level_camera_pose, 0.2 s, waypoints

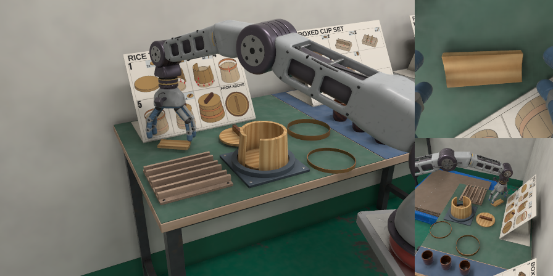R -138 512 1100, -2 99 -10, -96 1 26, 114, tips 19 -65 147, 18 65 146, -18 65 147, -18 -65 147. Camera 562, -2 44 90, 100 5 0
R466628525498599490404501526114t500500500i500500500m500500500r500500500

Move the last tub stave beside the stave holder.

R466630525497599490403500526114
